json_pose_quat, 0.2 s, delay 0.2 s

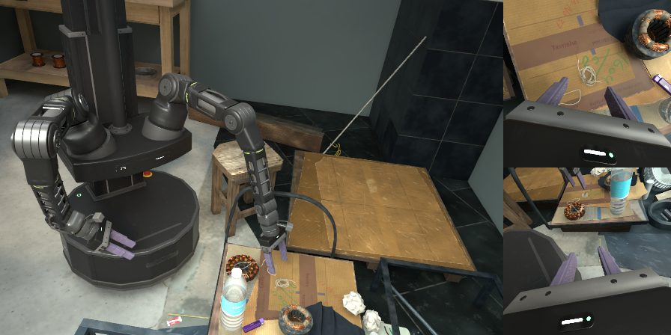R 333 -141 215, 36 68 -64, 88 -47 0, 45. L 595 341 93, 34 9 -93, 27 -96 0, 78. Camera 1296 -472 1212, -63 56 -54, 62 78 9
{"right": {"position": [0.333, -0.141, 0.215], "rotation": [0.219, -0.777, -0.467, -0.360], "gripper": 0.045}, "left": {"position": [0.595, 0.341, 0.093], "rotation": [0.023, -0.974, -0.136, -0.180], "gripper": 0.078}}

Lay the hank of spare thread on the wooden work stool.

{"right": {"rotation": [0.218, -0.777, -0.467, -0.361]}, "left": {"position": [0.603, 0.340, 0.090], "rotation": [0.025, -0.971, -0.128, -0.200]}}
